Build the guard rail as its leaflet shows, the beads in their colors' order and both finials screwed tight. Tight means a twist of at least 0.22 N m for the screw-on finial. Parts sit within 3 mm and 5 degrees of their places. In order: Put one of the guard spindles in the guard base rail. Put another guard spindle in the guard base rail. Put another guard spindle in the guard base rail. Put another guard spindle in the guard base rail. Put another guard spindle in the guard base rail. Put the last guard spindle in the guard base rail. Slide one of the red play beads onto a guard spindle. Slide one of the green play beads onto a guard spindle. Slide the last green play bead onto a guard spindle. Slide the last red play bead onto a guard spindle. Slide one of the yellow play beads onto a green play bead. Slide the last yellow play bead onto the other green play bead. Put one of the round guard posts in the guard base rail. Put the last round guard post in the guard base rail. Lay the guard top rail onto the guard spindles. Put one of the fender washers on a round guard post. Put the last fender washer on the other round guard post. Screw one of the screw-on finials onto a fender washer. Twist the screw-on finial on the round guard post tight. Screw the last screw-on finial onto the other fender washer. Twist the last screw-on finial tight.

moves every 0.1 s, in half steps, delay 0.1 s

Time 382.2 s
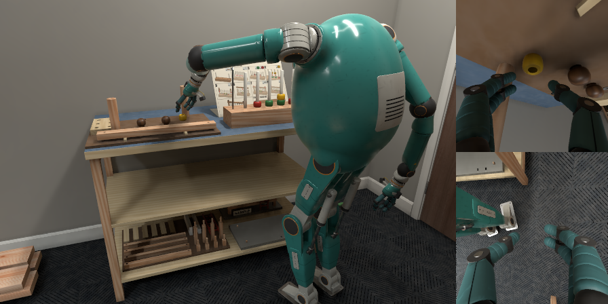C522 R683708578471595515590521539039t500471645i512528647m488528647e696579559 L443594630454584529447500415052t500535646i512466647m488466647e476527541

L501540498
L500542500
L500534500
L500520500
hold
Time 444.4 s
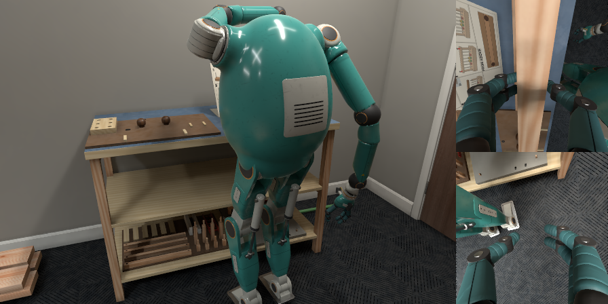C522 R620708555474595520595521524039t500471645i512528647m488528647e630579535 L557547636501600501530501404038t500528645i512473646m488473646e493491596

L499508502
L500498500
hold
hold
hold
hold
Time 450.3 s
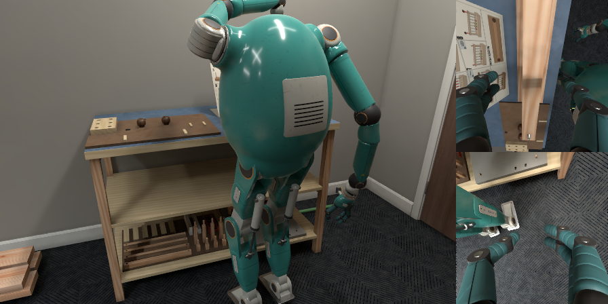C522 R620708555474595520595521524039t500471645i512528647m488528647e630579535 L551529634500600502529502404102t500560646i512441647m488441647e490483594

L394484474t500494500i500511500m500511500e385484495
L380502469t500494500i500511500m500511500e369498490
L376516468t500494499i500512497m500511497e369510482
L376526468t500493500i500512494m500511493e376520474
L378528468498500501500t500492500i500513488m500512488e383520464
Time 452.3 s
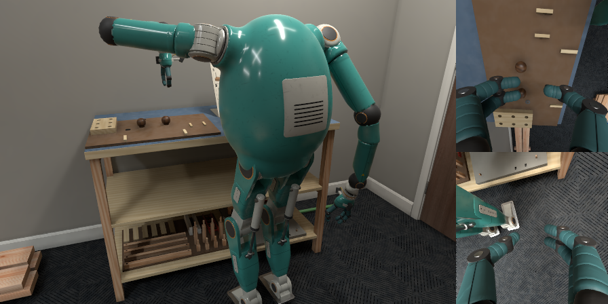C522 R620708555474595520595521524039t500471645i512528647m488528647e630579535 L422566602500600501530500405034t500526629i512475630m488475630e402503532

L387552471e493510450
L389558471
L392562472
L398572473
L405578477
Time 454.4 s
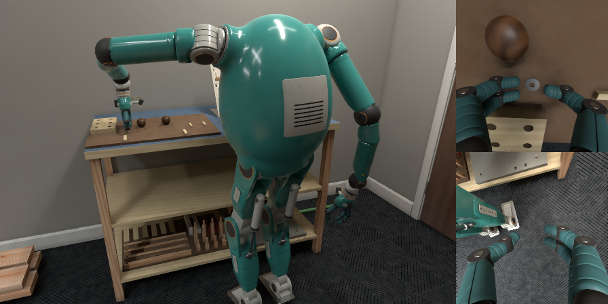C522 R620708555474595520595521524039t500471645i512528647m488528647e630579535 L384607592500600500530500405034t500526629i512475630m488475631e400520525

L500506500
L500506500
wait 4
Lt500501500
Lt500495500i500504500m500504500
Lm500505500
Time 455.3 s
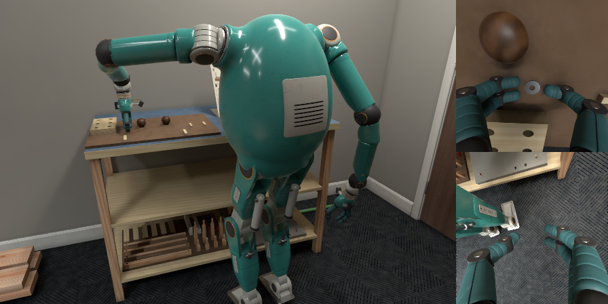C522 R620708555474595520595521524039t500471645i512528647m488528647e630579535 L384608592499600501530501405034t500526629i512475630m488475630e400520525

Li500505500
Lt500497500i500504500m500505500
Li500504500m500504500
Lt500498500i500504500m500504500
Lt500497501i500504501m500504501
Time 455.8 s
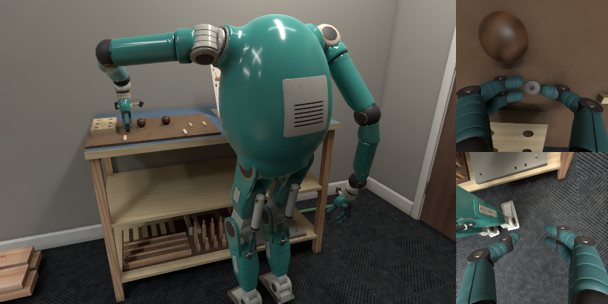C522 R620708555474595520595521524039t500471645i512528647m488528647e630579535 L384608592499600501530501405022t500520629i512481630m488482630e400521525

Li500504501m500504501
Lt500496500i500504500m500504500
Lt500496500i500505500m500505500
Lt500501500i500505500m500501500
L500500500t500500499i500501500
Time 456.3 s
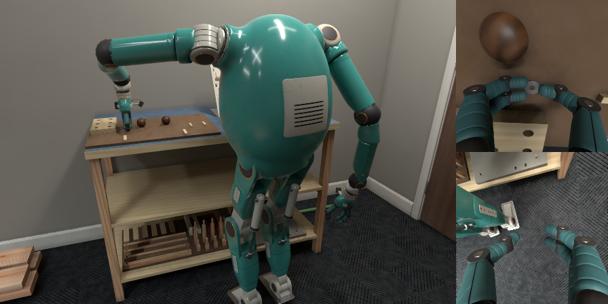C522 R620708555474595520595521524039t500471645i512528647m488528647e630579535 L384608592499600501530501405015t500518630i512486631m488485631e400520525

L500502500t500498498i500501498m500502498
L499504498t500496498i500501498m500502498
Li500502499m500503499
Lt500496499
L500502500
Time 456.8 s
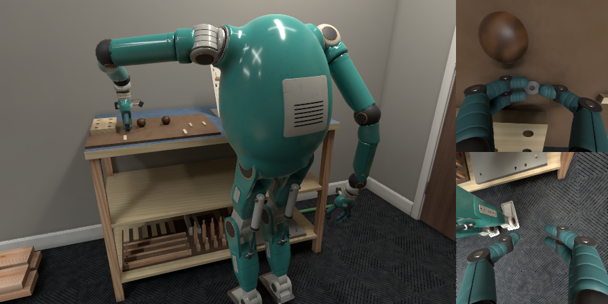C522 R620708555474595520595521524039t500471645i512528647m488528647e630579535 L384608592499600501530501405015t500518629i512487630m488485630e400520525

hold
L500500500
L500492500
L500478500500502500500
L507454502500518500500
L517436504500534500500
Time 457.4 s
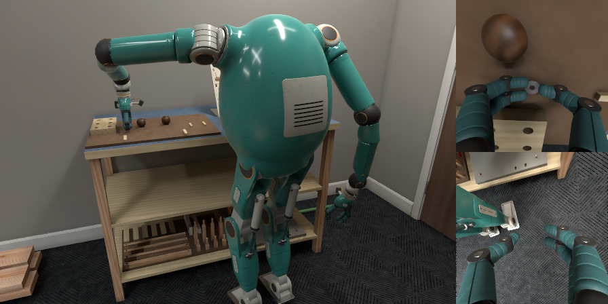C522 R620708555474595520595521524039t500471645i512528647m488528647e630579535 L384603592499600501525501403015t500518630i512487631m488485631e400518524

L542424510498544501500
L564414516498550501500
L582416522500548500500
L593422523499542498500
L599428524498536499500e504470524
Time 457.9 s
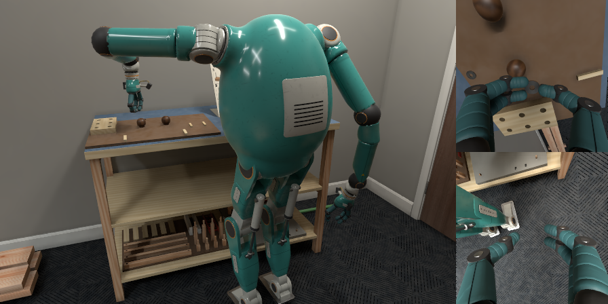C522 R620708555474595520595521524039t500471645i512528647m488528647e630579535 L400584596499600501486501401015t500518630i512487631m488485631e400509523

L604432527498534499500
L606438526500532500500
L608442526499530498500
L608442528499526498500
L611444529499524498500
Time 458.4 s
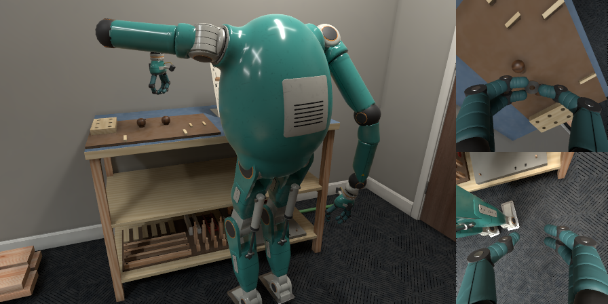C522 R620708555474595520595521524039t500471645i512528647m488528647e630579535 L428566603499600501457500410015t500518630i512487631m488485631e402504535

L613448529500522500500e521480575
L610448527500522500500e529476579
L610448527498522499500e536478584
L613448529499522498500e545476585
L613452529500522500500
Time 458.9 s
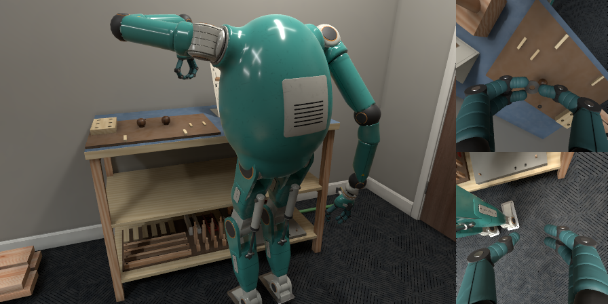C522 R620708555474595520595521524039t500471645i512528647m488528647e630579535 L459551610499600500439500421015t500518630i512487631m488485631e411498557

L613450529500526500500
L613450529499528498500
L613454529499532498500
L610458527500540500500
L606462526500546500500
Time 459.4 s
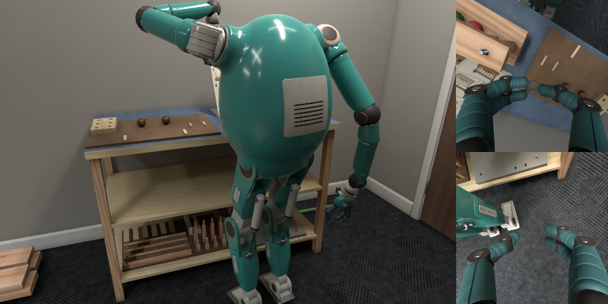C522 R620708555474595520595521524039t500471645i512528647m488528647e630579535 L489538618499600500420499440015t500518630i512487631m488485631e431491578

L579478519500546500500e564484541
L548494510499542498500
L519506503501528498500
L504516501
L498512501
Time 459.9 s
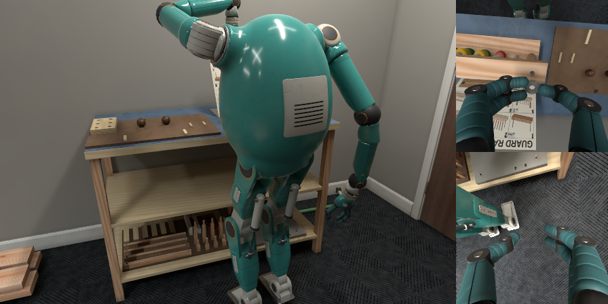C522 R620708555474595520595521524039t500471645i512528647m488528647e630579535 L505535621499600500404500470015t500518630i512487631m488485631e441490585

L498506501500500500500
hold
L500500500
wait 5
L501512496
L504524491m500504498
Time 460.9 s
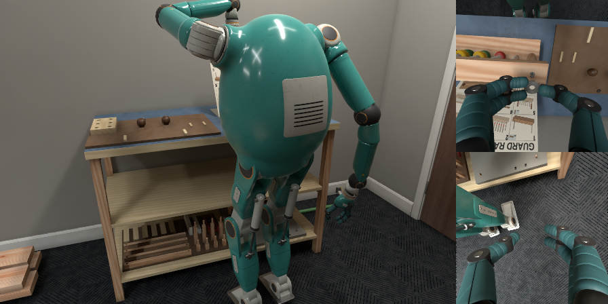C522 R620708555474595520595521524039t500471645i512528647m488528647e630579535 L505537621500600501404500470015t500518630i512487631m488485631e440491585

L504526491
L503520495
L499512498
L500506500
L500502500
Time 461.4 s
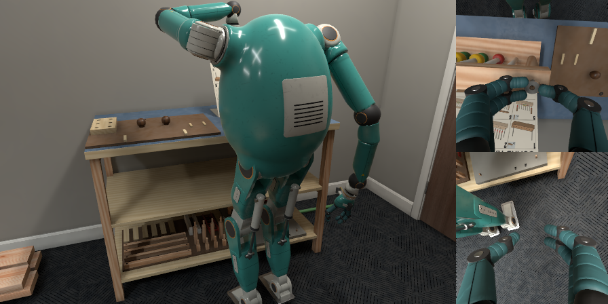C522 R620708555474595520595521524039t500471645i512528647m488528647e630579535 L505542620500600501404500470015t500518630i512487631m488485631e440494585

hold
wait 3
L500502500
L500504500
L500506500
L500506500
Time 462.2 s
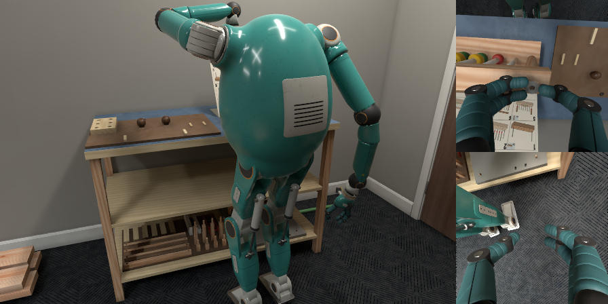C522 R620708555474595520595521524039t500471645i512528647m488528647e630579535 L505543620500600501404500470015t500518630i512487631m488485631e440494585

L500506500
L500508500
L500510500
L500510500
L500510500
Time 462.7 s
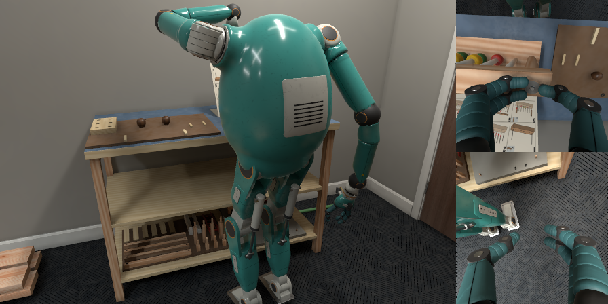C522 R620708555474595520595521524039t500471645i512528647m488528647e630579535 L505545620500600500404500470015t500518630i512487631m488485631e439496585

L500508500
hold
hold
Li500502499
Lt500499499i500501499m500502499
Lt500501500i500499500m500499500
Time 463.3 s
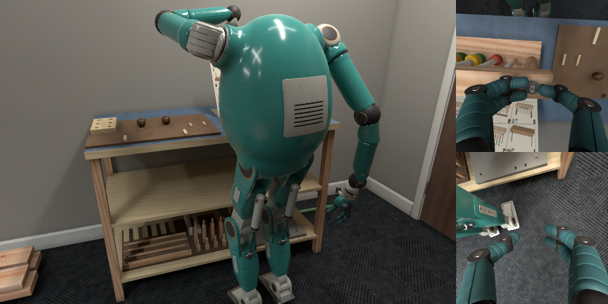C522 R620708555474595520595521524039t500471645i512528647m488528647e630579535 L505546620500600500404500470015t500518630i512487631m488485631e439496586

Lt500502500i500498500m500498500
Lt500504500i500496500m500496500
Lt500508500i500490500m500491500
Lt500506500
Lt500503500i500493500
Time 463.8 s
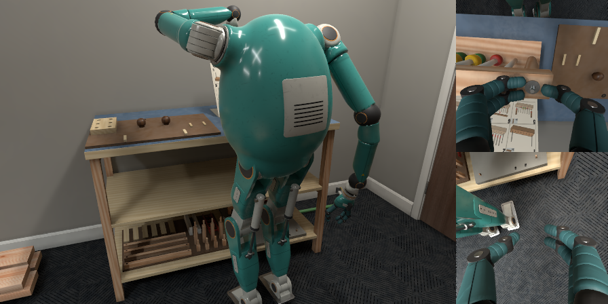C522 R620708555474595520595521524039t500471645i512528647m488528647e630579535 L505546620500600500404500470029t500525630i512480631m488479631e439496586

hold
hold
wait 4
L500498500
L500488500
L500474500t500501500i500498500m500498500
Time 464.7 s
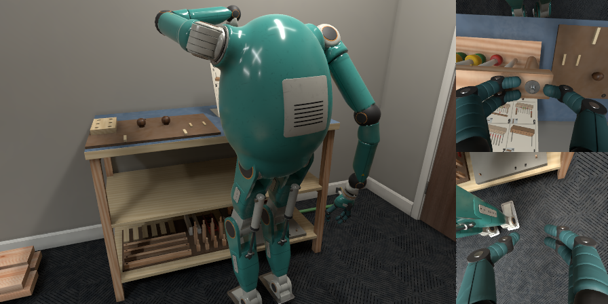C522 R620708555474595520595521524039t500471645i512528647m488528647e630579535 L505545620500600500404500470032t500525630i512476631m488476631e439496585

L492464500500488500500
L478462504500470500500
L444480508500458500500
L410504511500452500500
L388528513500456500500e433514449
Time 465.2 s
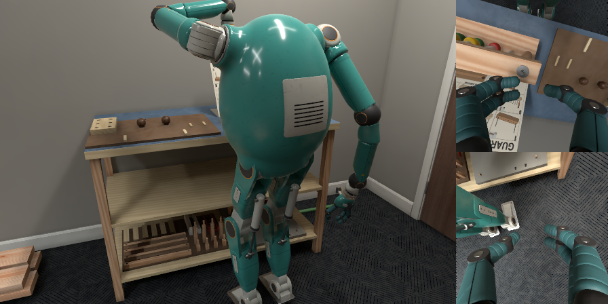C522 R620708555474595520595521524039t500471645i512528647m488528647e630579535 L494539621500600501416500445034t500526630i512475631m488474631e433493580

L384540514500464500500e435520447
L386546515500470500500e441526449
L386552515500474500500e448530451
L386552515500476500500
L386554515500478500500
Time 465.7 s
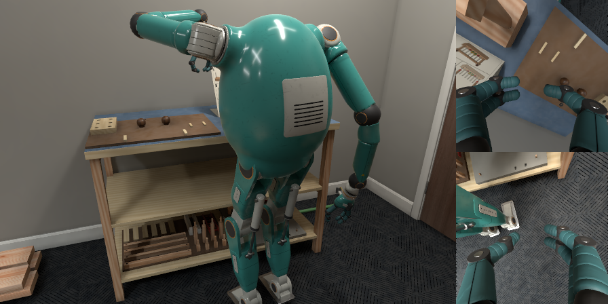C522 R620708555474595520595521524039t500471645i512528647m488528647e630579535 L463552625500600500435500424034t500526630i512475631m488474631e417500566

L388556515501480502500
L388556515501480502500
L390558514501480502500
L390560514500480500500
L390560514500478500500
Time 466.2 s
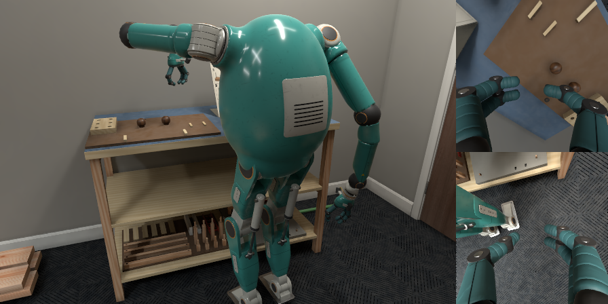C522 R620708555474595520595521524039t500471645i512528647m488528647e630579535 L429569630500600500453500412034t500526630i512475631m488474631e411509558

L392560514502478501500e496524491
L394562513502476501500e500524500
L394564515501472502500
L400572513500466500500
L404574512501462502500
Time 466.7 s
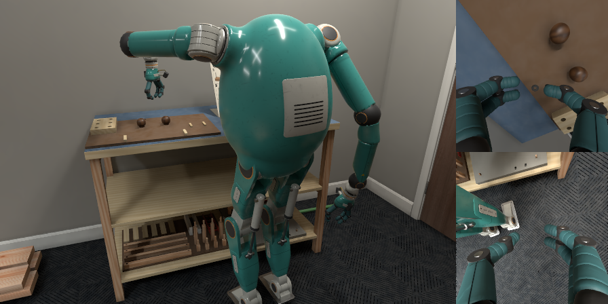C522 R620708555474595520595521524039t500471645i512528647m488528647e630579535 L403585633500600500475500403034t500526630i512475631m488474631e412517559

L424570511501458502500
L451564509501456502500
L477548506502468501500
L492530502
L499514502
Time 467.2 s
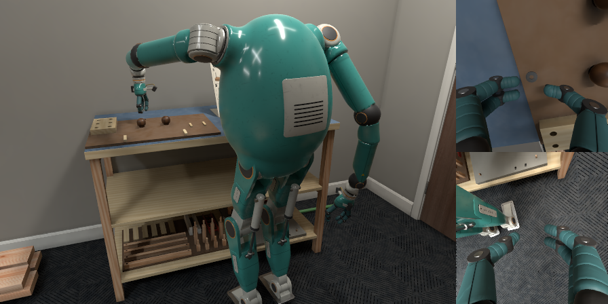C522 R620708555474595520595521524039t500471645i512528647m488528647e630579535 L391599635500600501504501400034t500526630i512475631m488474631e417526566

L502508501
hold
hold
hold
L500510500498498501500
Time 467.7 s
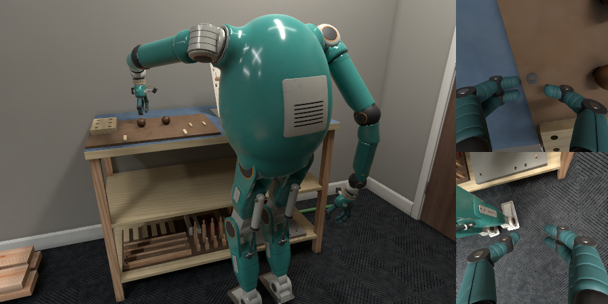C522 R620708555474595520595521524039t500471645i512528647m488528647e630579535 L391600635500600501504501400034t500526630i512475631m488474631e418527566

L500522500
L502532499
L502534499
L500524500
L501514502
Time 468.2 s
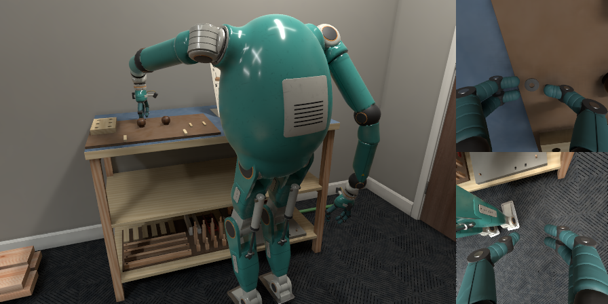C522 R620708555474595520595521524039t500471645i512528647m488528647e630579535 L391607635500600500505500400034t500526630i512475631m488474631e420531568

L501508502
L500506500
hold
L499504498
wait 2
Lt500501499i500501500
hold
Lt500495500i500505500m500505500
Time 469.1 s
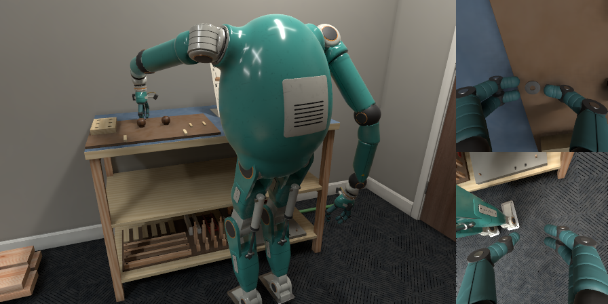C522 R620708555474595520595521524039t500471645i512528647m488528647e630579535 L391608635499600500505500400035t500526629i512475630m488475630e421531569

L499502498
Li500505500
Li500504500m500505500
Lt500498500i500504500m500504500
Li500504500m500504500
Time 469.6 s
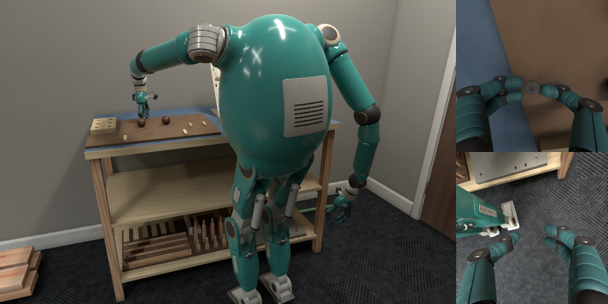C522 R620708555474595520595521524039t500471645i512528647m488528647e630579535 L391608635499600500505500400023t500521629i512481630m488481630e421531568

Lt500497500i500504500m500504500
Lt500497500i500504500m500504500
Lt500496500i500504500m500504500
Lt500496500i500504500m500504500
Lt500501500i500504500m500499500
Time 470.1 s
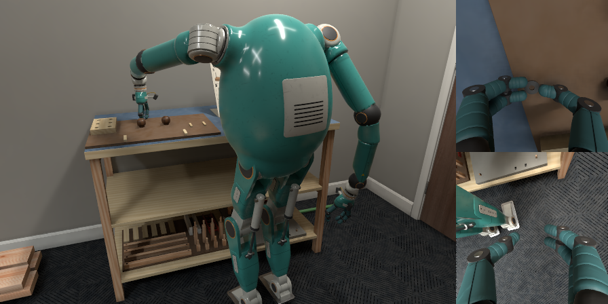C522 R620708555474595520595521524039t500471645i512528647m488528647e630579535 L391608635499600500505500400015t500518630i512486630m488485631e421531569

Lt500499499i500501500m500501500
Lt500497498i500502499m500502499
L500494500i500501499
L500484500t500496498i500502499m500503499
L506468500500506500500
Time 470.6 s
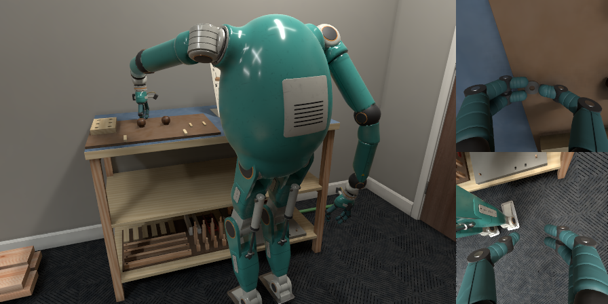C522 R620708555474595520595521524039t500471645i512528647m488528647e630579535 L391607635499600500505500400015t500518629i512487630m488485631e420531568

L519454501500518500500m500504499
L540442502500528500500
L565430504500530500500
L583424503499526498500
L594426503499524498500
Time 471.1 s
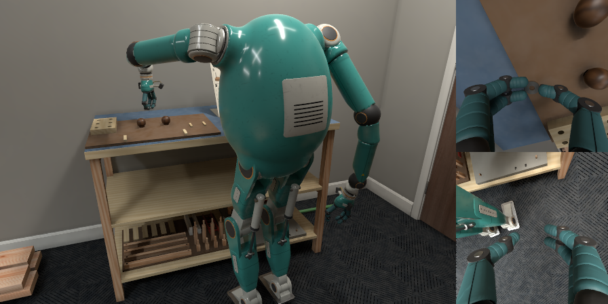C522 R620708555474595520595521524039t500471645i512528647m488528647e630579535 L404590635499600500483500401015t500518629i512487630m488485631e414522562

L600428503499522498500e495458497
L602432504499518498500e502460508
L602432504499516498500e508466514
L604436504498516499500e514470521
L605434506500514500500
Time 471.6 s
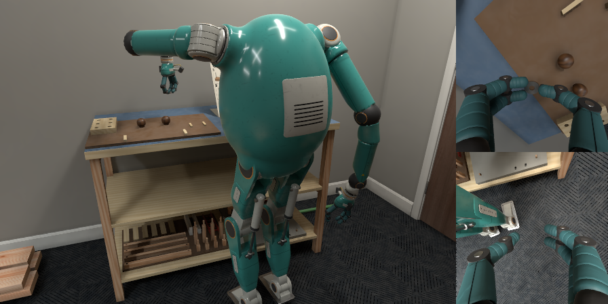C522 R620708555474595520595521524039t500471645i512528647m488528647e630579535 L432572636499600500466500406015t500518629i512487630m488485631e414512563

L607438505500514500500
L605438506499514498500
L602440504499514498500
L590448504499512498500
L573460502498512499500
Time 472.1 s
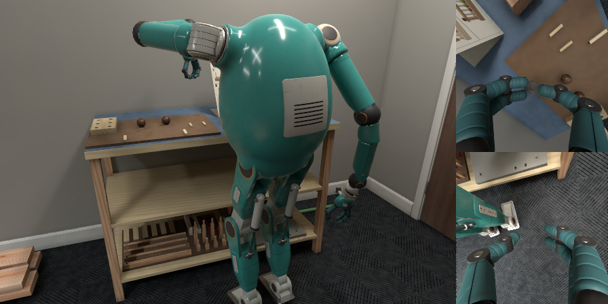C522 R620708555474595520595521524039t500471645i512528647m488528647e630579535 L460555637500600501454501411015t500518629i512487630m488485631e422505573

L550472502498508501500
L528484503500506500500
L513492501
hold
hold
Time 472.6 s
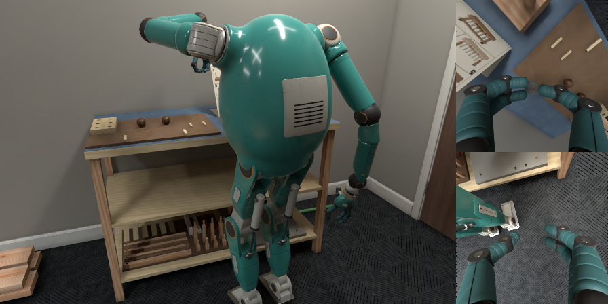C522 R620708555474595520595521524039t500471645i512528647m488528647e630579535 L467551637500600500450500414015t500518629i512487630m488485631e426503576

hold
B500499499
B500495498
B499490495
B498484493
Lt500497499m500504497 B497479490
B497474488
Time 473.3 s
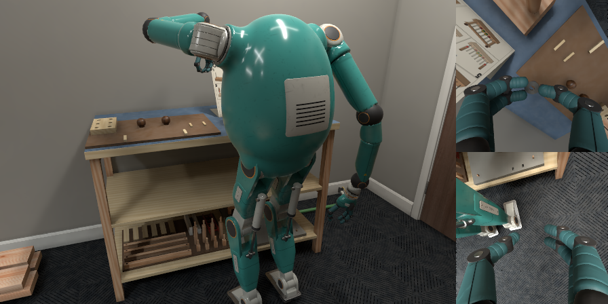C522 R625708556475595520595521522039t500471645i512528647m488528647e635579535 L473551640500600500448500414015t500518629i512487630m488485631e432503581

B497471486
B497468485
B496466484
B496464483
B496464482
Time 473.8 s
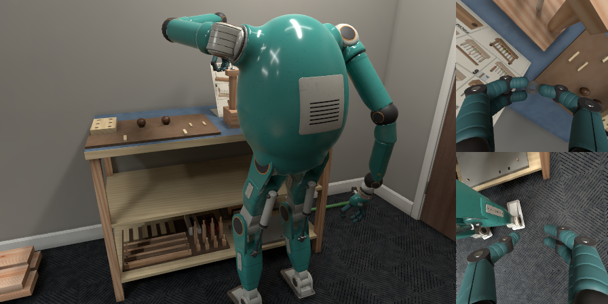C522 R641708557476595522596521517039t500471645i512528647m488528647e652579536 L495551650500600500444500417015t500518630i512487630m488486630e451503593

B496464482
B496465483
B496466484
B497469486
B497473487
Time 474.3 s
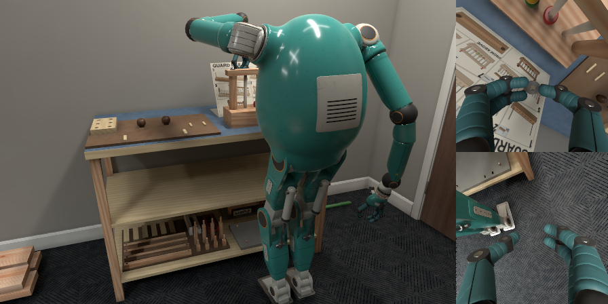C522 R662708557477595523597521510039t500471645i512528647m488528647e669579535 L522551660500600500438500421015t500518630i512487630m488486630e473503605

B497477489
B498481491
B499486493
B499492496
hold
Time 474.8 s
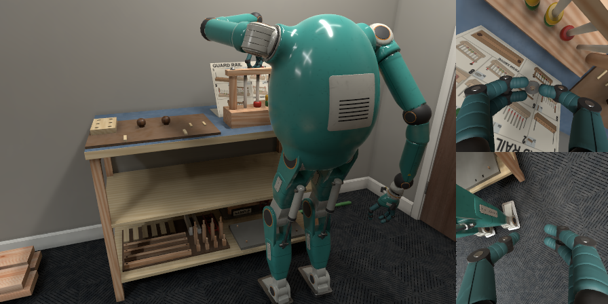C522 R671708556478595524598521507039t500471645i512528647m488528647e677579534 L535551663500600500436500423015t500518630i512487630m488486630e483503610

hold
hold
hold
hold
hold
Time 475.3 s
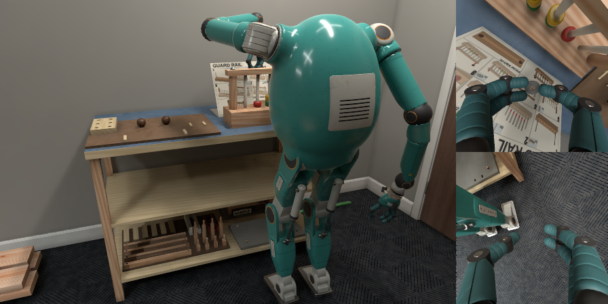C522 R671708556478595524598521507039t500471645i512528647m488528647e677579534 L534551663500600500436500423015t500518630i512487630m488486630e483503610

hold
L516496498500504500500
L536490495500506500500
L566480491500510500500
L592474489500512500500
